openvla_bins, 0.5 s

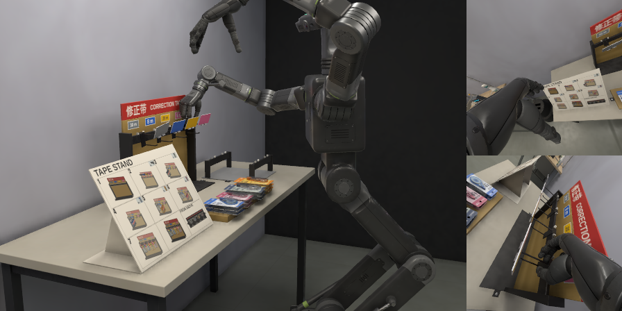R -178 -143 2116, -7 97 25, -57 17 -80, 17, tips 15 31 124, 24 63 125, 6 63 125, -10 41 66, -21 39 59. L -44 -290 1345, 1 98 20, 100 0 -5, 96, tips 15 12 123, 21 -106 124, 4 -106 125, -13 -107 122, -28 -104 102. Base. Camera 542, -1 -98 -19

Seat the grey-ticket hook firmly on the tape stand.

158 78 123 129 98 125 165 128 110 128 128 145 128 128 145 128 128 128 128 128 128 128 128 128 128 128 128 128 255 128 128 128 128 128 128 128 128 128 128 128 128 128 128 128 128 128 128
